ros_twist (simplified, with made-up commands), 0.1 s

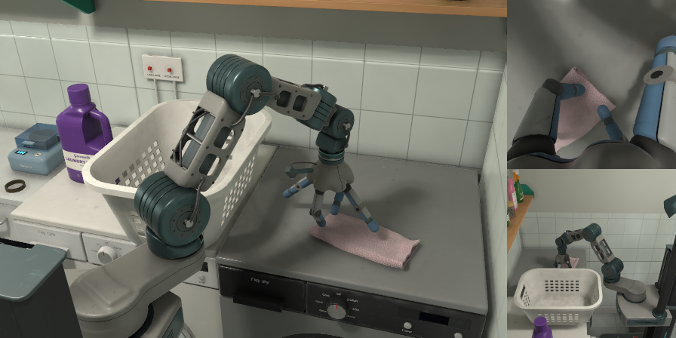R 545 -318 37, 0 0 -100, 94 -34 0, 39, tips 0 -29 157, 124 0 138, 0 29 158, -124 0 138. Camera -529 -493 811, 81 28 -51, 31 -95 -3

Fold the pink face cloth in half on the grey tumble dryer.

twist: {linear: {x: -0.005, y: -0.002, z: -0.031}, angular: {x: 0.00, y: 0.00, z: 0.00}}
gripper: {position: 0.039}
thumb: {thumb_x: 0.000, thumb_y: 0.000, thumb_z: 0.000}
index: {index_x: 0.000, index_y: 0.000, index_z: 0.000}
middle: {middle_x: 0.000, middle_y: 0.000, middle_z: 0.000}
ring: {ring_x: 0.000, ring_y: 0.000, ring_z: 0.000}
